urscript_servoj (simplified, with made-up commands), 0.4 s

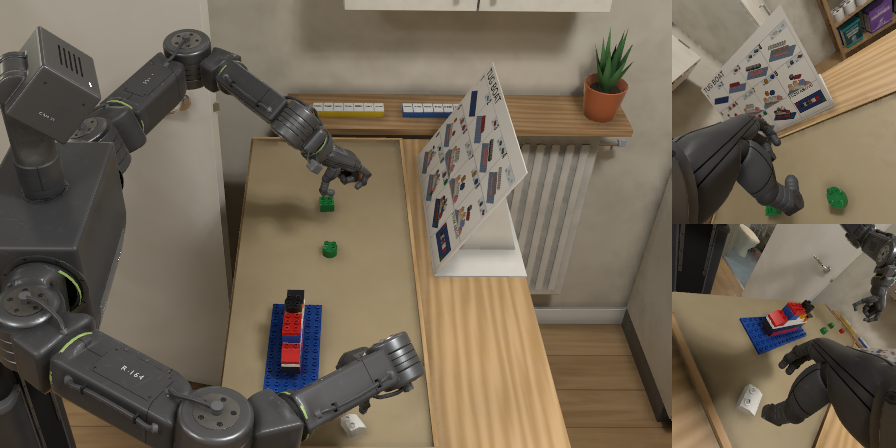R joints 85 36 -96 76 126 -73 -82, 524 -121 86, 0 0 -100, -40 92 0, 50, tips 13 8 105, 20 71 106, 5 71 105, -8 34 55, -18 33 50. L joints 108 70 -110 119 58 -74 78, 513 319 163, 0 0 -100, -92 -39 0, 27, tips 13 -12 91, 13 -67 91, 5 -36 62, -8 -34 55, -18 -32 50. Torso joints 725. Base. Camera 471 -1004 1172, 1 77 -64, 100 -1 1
right: servoj([1.4888, 0.6357, -1.6706, 1.3322, 2.1920, -1.2664, -1.4331])
right: rq_move(97)
right: set_thumb([0.013, 0.008, 0.105])
right: set_index([0.020, 0.071, 0.106])
right: set_middle([0.005, 0.071, 0.105])
right: set_ring([-0.008, 0.034, 0.055])
right: set_little([-0.018, 0.033, 0.050])
left: servoj([1.8847, 1.2168, -1.9151, 2.0748, 1.0062, -1.2920, 1.3571])
left: rq_move(169)
left: set_thumb([0.013, -0.012, 0.091])
left: set_index([0.013, -0.067, 0.091])
left: set_middle([0.005, -0.036, 0.062])
left: set_ring([-0.008, -0.034, 0.055])
left: set_little([-0.018, -0.032, 0.050])
set_torso([0.725])
set_base([0.000, 0.000, 0.0000])

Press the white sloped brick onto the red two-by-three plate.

right: servoj([1.4578, 0.5813, -1.7355, 1.2295, 2.2256, -1.3065, -1.6306])
right: rq_move(96)
right: set_ring([-0.009, 0.034, 0.055])
right: set_little([-0.018, 0.033, 0.049])
left: servoj([1.8830, 1.2171, -1.9161, 2.0755, 1.0044, -1.2905, 1.3584])
left: rq_move(168)
left: set_middle([0.005, -0.036, 0.061])
left: set_ring([-0.008, -0.033, 0.055])
left: set_little([-0.018, -0.033, 0.050])
set_base([0.000, 0.000, -0.0001])
